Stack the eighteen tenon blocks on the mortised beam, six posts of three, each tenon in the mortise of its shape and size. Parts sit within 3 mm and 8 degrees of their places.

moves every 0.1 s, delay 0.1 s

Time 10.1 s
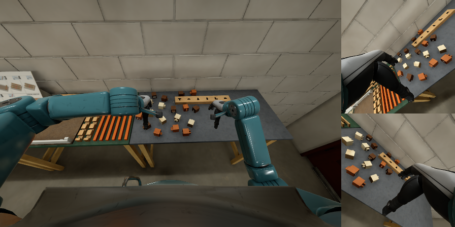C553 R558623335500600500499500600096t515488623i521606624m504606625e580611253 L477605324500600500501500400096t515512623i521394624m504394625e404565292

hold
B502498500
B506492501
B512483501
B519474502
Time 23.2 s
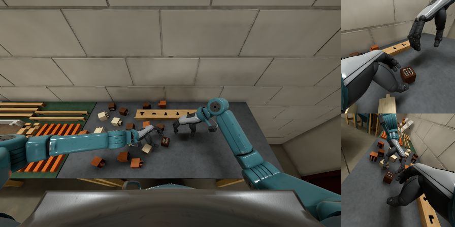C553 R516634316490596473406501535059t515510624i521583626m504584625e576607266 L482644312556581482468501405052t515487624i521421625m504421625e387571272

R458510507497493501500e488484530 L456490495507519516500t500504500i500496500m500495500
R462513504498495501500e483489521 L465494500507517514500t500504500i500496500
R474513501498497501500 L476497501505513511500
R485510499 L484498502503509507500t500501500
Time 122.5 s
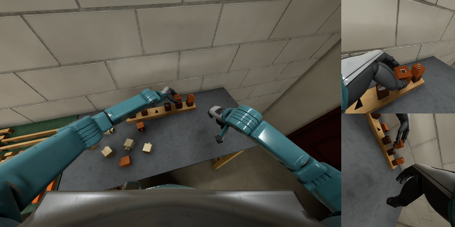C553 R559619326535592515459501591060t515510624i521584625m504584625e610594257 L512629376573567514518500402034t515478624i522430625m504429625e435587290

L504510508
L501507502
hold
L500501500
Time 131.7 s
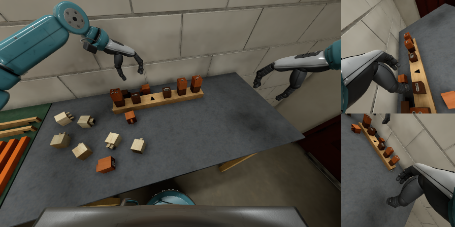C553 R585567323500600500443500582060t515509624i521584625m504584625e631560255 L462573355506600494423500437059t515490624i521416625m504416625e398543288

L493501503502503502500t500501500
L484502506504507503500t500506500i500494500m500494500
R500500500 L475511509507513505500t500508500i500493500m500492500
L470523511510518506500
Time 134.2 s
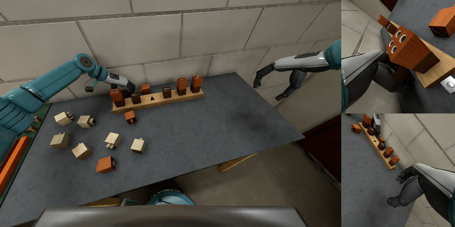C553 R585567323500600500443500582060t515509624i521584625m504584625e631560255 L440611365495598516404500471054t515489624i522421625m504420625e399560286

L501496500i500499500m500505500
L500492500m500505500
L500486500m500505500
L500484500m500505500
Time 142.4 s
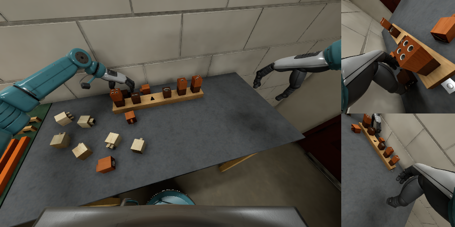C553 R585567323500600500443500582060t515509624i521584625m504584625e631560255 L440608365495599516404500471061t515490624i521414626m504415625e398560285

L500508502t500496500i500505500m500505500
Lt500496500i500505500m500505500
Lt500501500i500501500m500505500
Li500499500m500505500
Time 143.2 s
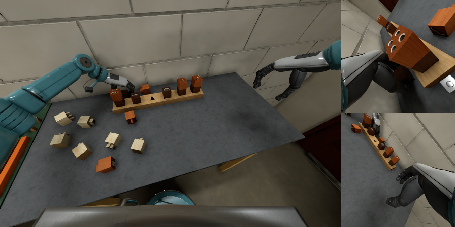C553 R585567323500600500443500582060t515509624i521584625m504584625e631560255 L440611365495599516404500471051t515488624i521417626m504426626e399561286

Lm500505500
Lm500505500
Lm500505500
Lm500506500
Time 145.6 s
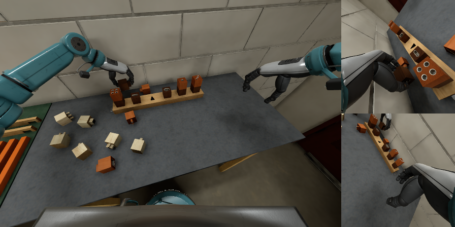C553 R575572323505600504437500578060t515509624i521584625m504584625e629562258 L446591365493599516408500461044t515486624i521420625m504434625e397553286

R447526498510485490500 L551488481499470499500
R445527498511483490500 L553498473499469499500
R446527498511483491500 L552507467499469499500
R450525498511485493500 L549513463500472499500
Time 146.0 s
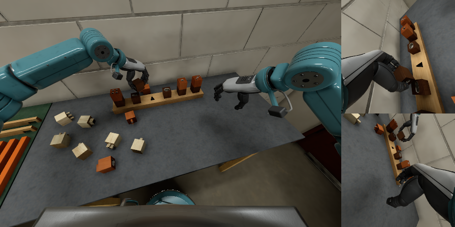C553 R550585323518596523419501559060t515509624i521584625m504584625e617573270 L470588354487599509437499422044t515486624i521420625m504434625e402548290

R455522498510487494500 L546518461500475499500
R466517498506491496500 L543522460500479499500
R477512499503495498500 L539527460499482499500
R488506500 L533530463499487499500t500479496i500513498e532518509
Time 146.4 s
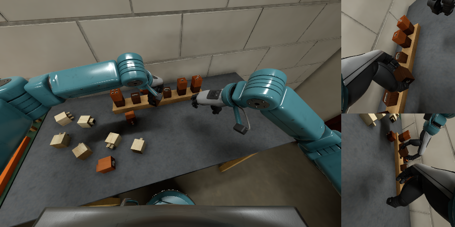C553 R536592322520592534412501548060t515509624i521584625m504584625e609579274 L487596339486599506461500408044t515486624i521420625m504434625e411553295

L527531468500491499500e527518505
L517528479
L508522489499498500500
L503515497
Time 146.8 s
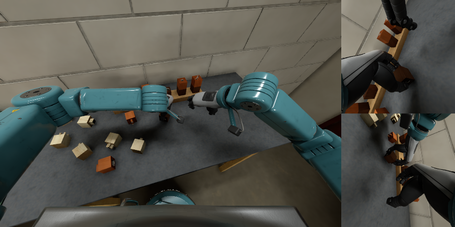C553 R534593322520591535412501548060t515509624i521584625m504584625e607580276 L496609328486599504472500404044t514486624i522420625m504434625e423562297

L501509499
hold
hold
hold
Lt501488499i499507500m500504499
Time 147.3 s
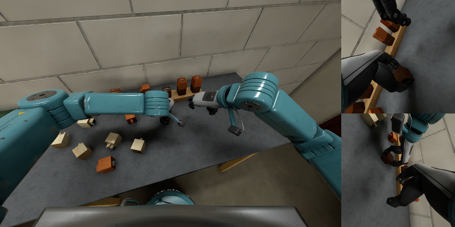C553 R534593322520592535412501548060t515509624i521584625m504584625e607580275 L497611327486599503473499404044t514486624i521420625m504434625e423563297

Lt500499500i500501500m500501500
Lt500501500i500499500m500499500
Lt500501500i500499500m500498500
Lt500502500i500498500m500498500
Lt500502500i500497500m500497500
Lt500507500i500492500m500489500
Lt501508500i500490500m500481500
Lt501505500i500494500
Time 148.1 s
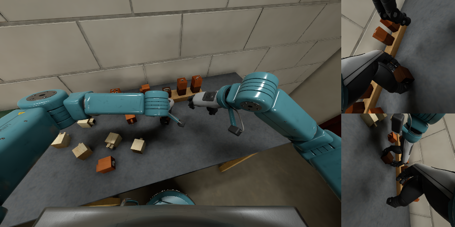C553 R534593322520592535412501548060t515509624i521584625m504584625e607580275 L497611327486599503473499404058t514492625i521413626m504426626e423563297

Lt501501500i500499500
Li500503500
hold
L500499500
hold
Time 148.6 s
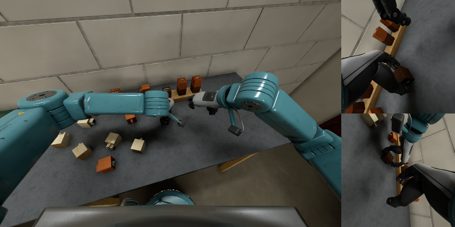C553 R534593322520592535412501548060t515509624i521584625m504584625e607580275 L497611327486599503473499404068t515494625i521412626m504412626e423563297

hold
hold
L501495500
L502485500
R496501499501500500500 L498473500
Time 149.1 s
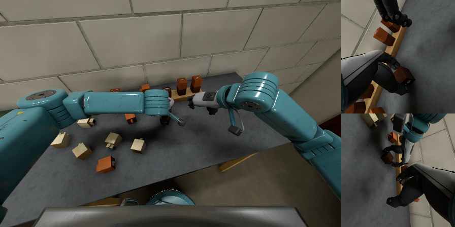C553 R534593322520592535412501548060t515509624i521584625m504584625e607580275 L497610327486599503473499404068t515494625i521412626m504412626e423563297

R487502497502499500500 L487462499501498500500
R473503494504496498500 L473457499500496500500e479475500
R459504491507493496500 L460457500500492500500e470474495
R449505490510491496500 L455463500500490501500t500496500i500504500m500504500e468479491
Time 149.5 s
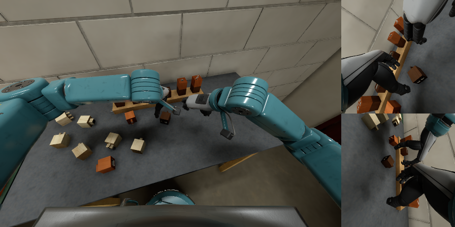C553 R526593321520590540410500544060t515509624i521584625m504584625e603582278 L489593327486599503476500403068t515494625i521412626m504412626e419555297

R443507488512489496500 L457473499500489501500i500502500m500502500e471485489
R444510489513489496500 L465482500499491501500t500499500i500501500
R450513494511490497500 L475488501499493500500t500498500i500502500m500501500
R462514498508493498500 L485493500500496500500t500490500i500507500m500504500
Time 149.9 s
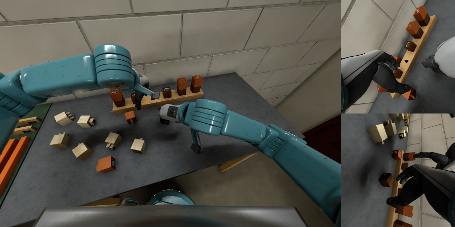C553 R503597317518580557405500530060t515509624i521584625m504584625e585587284 L473583327485599501490500400063t515492625i521414626m504415626e407548293

R477512500504496499500 Lt500499500i500501500m500501500
R489509501 Li500499500
Li500498500
R499501501
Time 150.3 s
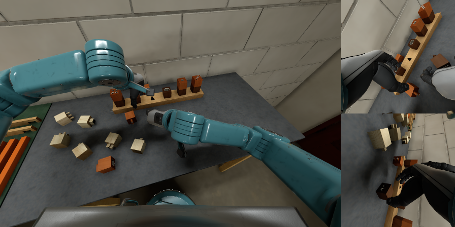C553 R494601317516577562403500526060t515509624i521584625m504584625e576589285 L470582327485599501493500400058t515489625i521416626m504416626e404547292

hold
R500500500
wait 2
R501507505t500506500i500495500m500495500 L490498500500499500500
R502514509 L479497500500497500500
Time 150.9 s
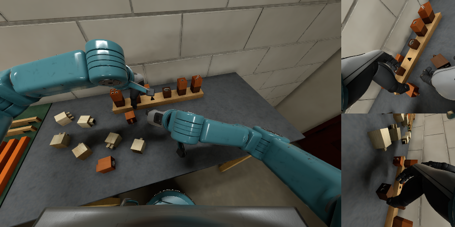C553 R494601318516577562403499526060t515510624i521584625m504584625e576589284 L470582327485599501493500400060t515490625i521416626m504416626e404547292

R503518512500501500500i500495500 L466496500500493500500
R503519512t500504500i500495500m500495500 L455497500500490501500
R503517511500501500500t500504500i500495500 L445499500500486501500e467496472
R502512508i500495500m500496500 L441501500500483501500e465495468
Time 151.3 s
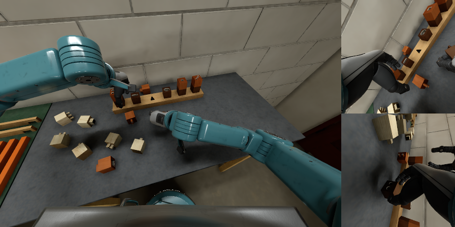C553 R495609322517577562404500527047t516516624i521577625m504578625e579591282 L454580327485599499504500400060t515490625i521416626m504416626e395547285

R501506504t500504500i500495500m500496500 L439503500500481501500
Rt500504500i500495500m500496500 L439505500499481501500
Rt500504500i500495500m500496500 L439507500500481501500
Rt500499500i501500500m500496500 L439508500500481501500
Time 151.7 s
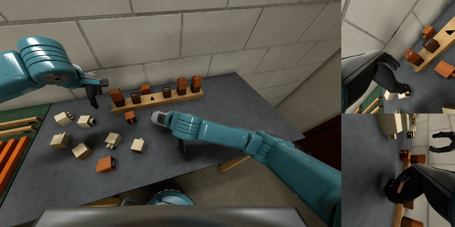C553 R496611324517577562404499527038t516519624i521572625m504573625e580592282 L428582326485599495531500405060t515490625i521416626m504416626e381546271

R500497500t499500500i500499500m500501500 L439510500500481501500
R500492500t500510498i500494498m500498499 L440513500500482501500
R500486500t501522495i499487497m500495498 L441516500500483501500
R500483500t502528493i499483496m501492498 L443518500500484501500
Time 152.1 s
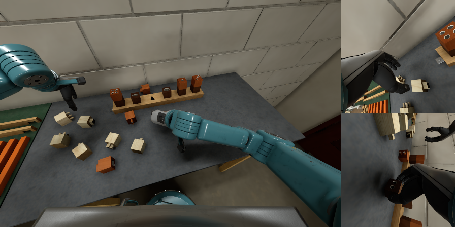C553 R496609324517577562404499527037t515520624i521571625m504572625e580591282 L402587326486599491555500417060t515491625i521416626m504416626e374546257

R500483500m501492498 L449520499500487501500
R500486500i500482495m501491498 L457521499500490500500
R500492500 L469519499500494500500
L480515499
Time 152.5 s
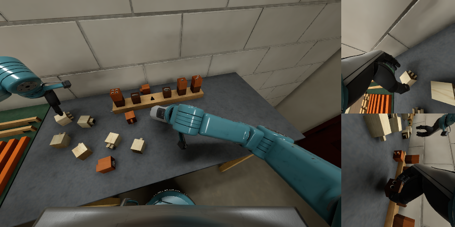C553 R496602324517577562404499527035t515522624i521571625m504572625e579589285 L382595325488599487569499428060t515491625i521416626m504416626e371546249

L491508499
hold
L500500500
hold
R500499501
R500494502495502502500
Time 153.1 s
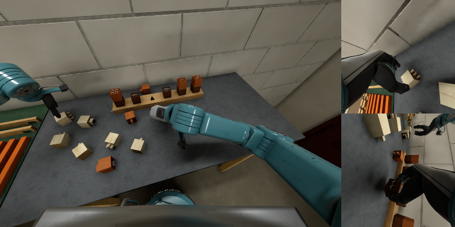C553 R496602324517577562404499527034t515522624i522570625m505571625e578588285 L378598325488598488570500428060t515491625i521416626m504416626e370546247

R500488503489503504500t503526492
R501487504480504506500
R502489506473505509500
R502492507469506512500
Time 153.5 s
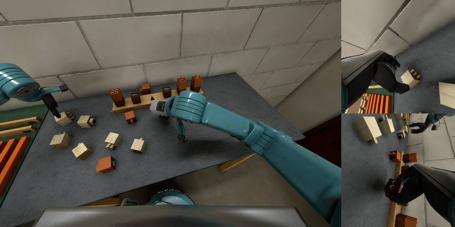C553 R496599325515586548405499531034t515522624i522570625m505572625e577586287 L379598325488598488570500428060t515491625i521416626m504416626e370546247

R503495507467507513500
R503498507466507514500
R503501508466507516500
R503505507467507517500e499503498
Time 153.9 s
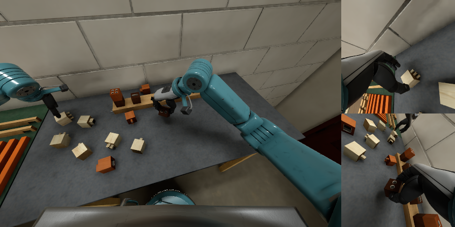C553 R497597326500600502408499540034t516522624i522570625m505572625e574585289 L379598325488598488570500428060t515491625i521416626m504416626e370546247

R503507507468507517500e504500499
R504511507470507516500e503503497
R504515506474506515500t504525493m499491497e498508494
R502520503483504511500
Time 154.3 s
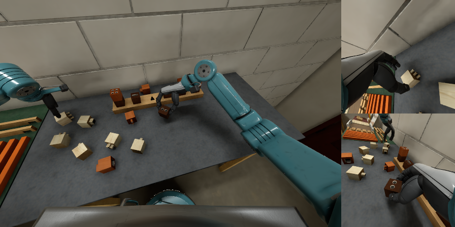C553 R497600327475587457413499550034t515522624i522570625m505572625e574586288 L379598325488598488570500428060t515491625i521416626m504416626e370546247

R501521501492502505500
R500516500497501501500
R500508500t501520495i499487497m501494498
Rt500507499i500495499m500498499
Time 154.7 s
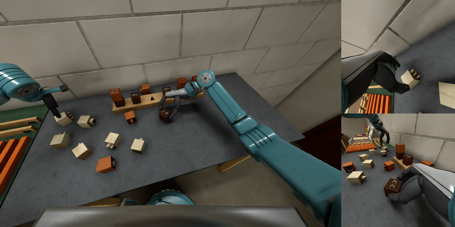C553 R497607328465575444415500553034t517522624i522570625m503571625e573590285 L379598325488598488570500428060t515491625i521416626m504416626e370546247

Rt500499500i500501500m500501500
Rt500499500i500501500m500501500
Rt500499500i500502500m500502500
R500499500t500498500i500502500m500503500
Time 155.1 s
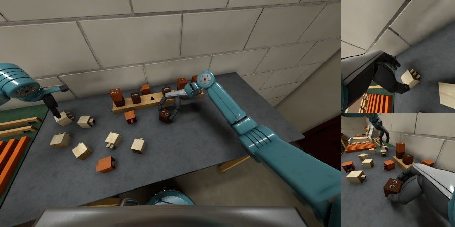C553 R497608328465575444415500553038t517519625i521572625m504572625e573590285 L379598325488598488570500428060t515491625i521416626m504416626e370546247

R500499500501500500500t500495500i500506500m500506500
R499498499507500496500t499492500i500508500m500508501
R498498497515499491500t499494500m500506500
R498498496522499486500t499497500
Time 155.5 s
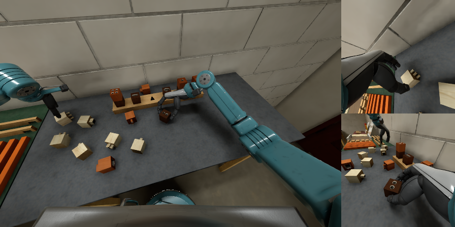C553 R497607327470583453415499553053t516513625i522580625m504580625e575589285 L379598325488598488570500428060t515491625i521416626m504416626e370546247

R497498494526499483500
R496497494528499483500t499500500
R496498493529499483500
R496499493529499482500
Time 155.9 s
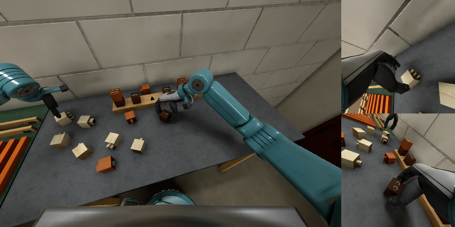C553 R496607326490598485414499552054t516512625i522581625m504581625e577588285 L379598325488598488570500428060t515491625i521416626m504416626e370546247

R496500493529499482500
R496500494529499483500
R497501494527499484500
R498501496521500488500
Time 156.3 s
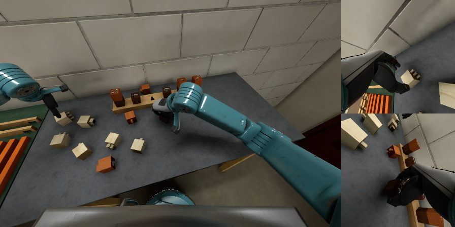C553 R496607325515595527413499550054t515512625i522581625m504581625e576587286 L379598325488598488570500428060t515491625i521416626m504416626e370546247

R498501497514500492500
R499500499508500496500
R500500500503500498500
hold
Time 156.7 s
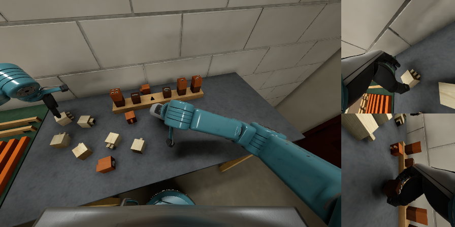C553 R496607325524586544413499550054t515512625i522581625m504581625e574587287 L379598325488598488570500428060t515491625i521416626m504416626e370546247

hold
hold
R500500500500502500500t500505500i500495500m500495501
R500500500500504500500
Rt500505500i500495500m500495500
